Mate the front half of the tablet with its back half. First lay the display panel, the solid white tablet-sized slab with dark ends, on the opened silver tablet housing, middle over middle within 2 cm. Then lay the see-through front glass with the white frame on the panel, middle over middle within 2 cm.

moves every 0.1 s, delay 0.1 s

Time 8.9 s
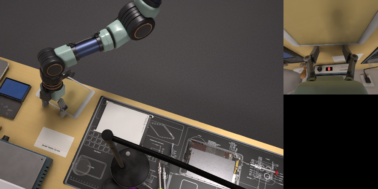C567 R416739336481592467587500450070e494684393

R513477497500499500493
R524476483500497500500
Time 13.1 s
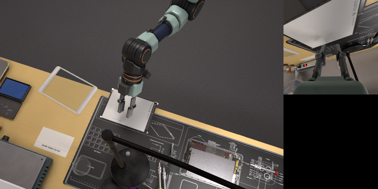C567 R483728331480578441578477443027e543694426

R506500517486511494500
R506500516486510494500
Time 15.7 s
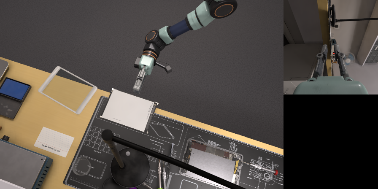C567 R492741356467500405500400500021e566689420

R496499489
R496500489500501500500
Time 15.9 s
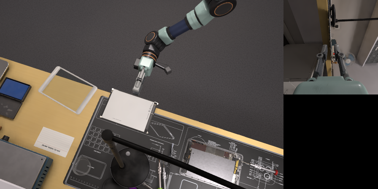C567 R492741354468500405500400500021e565689423

R496501488
R497500489500500500479
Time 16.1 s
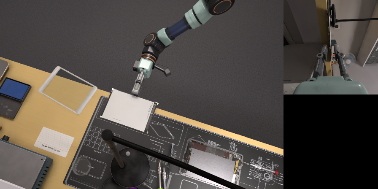C567 R491741351467500406500400500021e563690426

R498500492
R499500496
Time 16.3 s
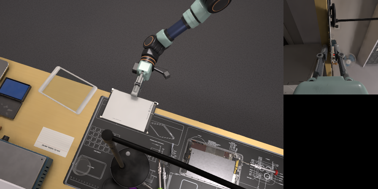C567 R490741349467500406500400500017e561690427

R500500499
hold
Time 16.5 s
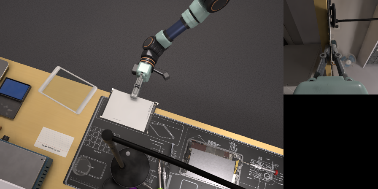C567 R490741348467500406500400500002e561690427

hold
hold
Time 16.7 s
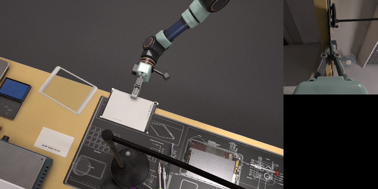C567 R490741348467500406500400500002e561690427

hold
R500494500
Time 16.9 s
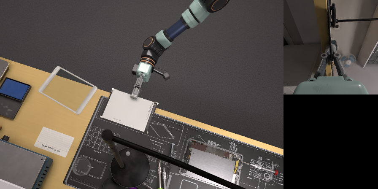C567 R490741348467500406500400500002e561690427

R500486500
R500478500
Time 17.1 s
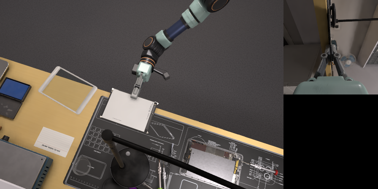C567 R490739348467500406500400500002e563689428

R500473500
R500480500
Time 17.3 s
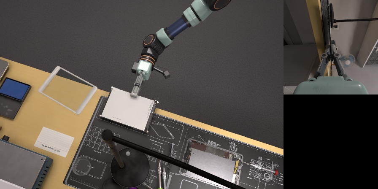C567 R490734348467501406500400499002e566688429

hold
hold
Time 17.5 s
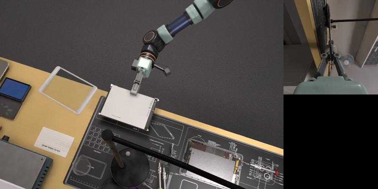C567 R490731348467501406500400499002e567688430

hold
B500502500
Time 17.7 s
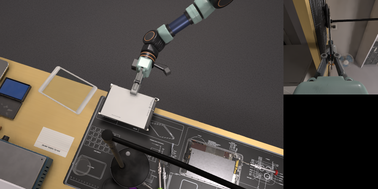C567 R490731348467500406500400500002e567688430

B500510500
B500521500
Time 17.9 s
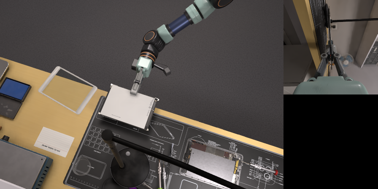C567 R490731348467500405500400500002e568688429

B500532500
B500542500
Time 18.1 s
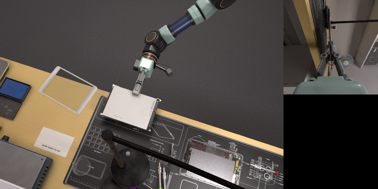C567 R495731347467500405500400500002e574688427

B500551500
B500559500
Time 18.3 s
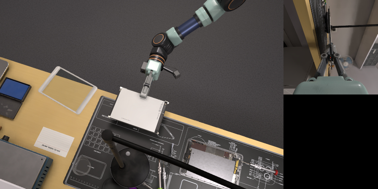C567 R504731344467500405500400500002e583688424

B500565500
B500567500
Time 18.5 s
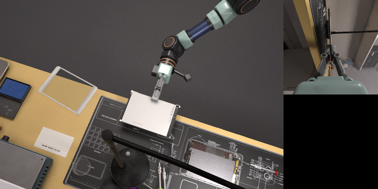C567 R516731339467500405500400500002e596688420

B500570500
B500569500
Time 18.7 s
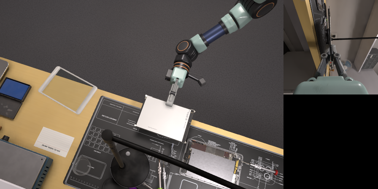C567 R530731335467500405500400500002e610688415

R499500500500501500500 B500566500
B500562500
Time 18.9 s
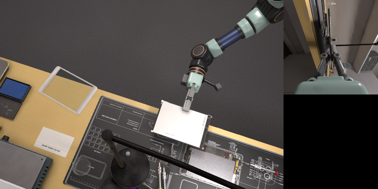C567 R544731330467500406500400500002e623688410

B500558500
B500549500
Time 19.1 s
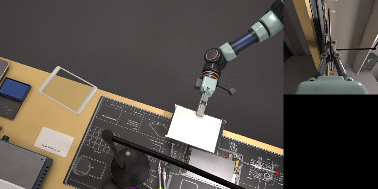C567 R556731325467500406500400500002e635688407

B500541500
B500531500
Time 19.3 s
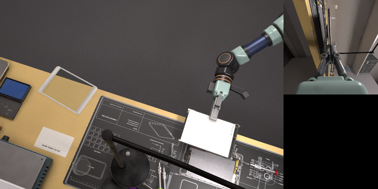C567 R565731322467500406500400500002e644688404

B500519500
B500509499
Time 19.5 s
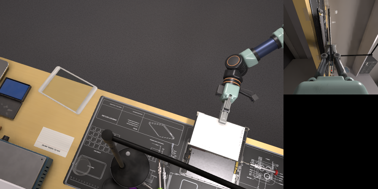C567 R571731320466500406500400500002e649688402

hold
hold
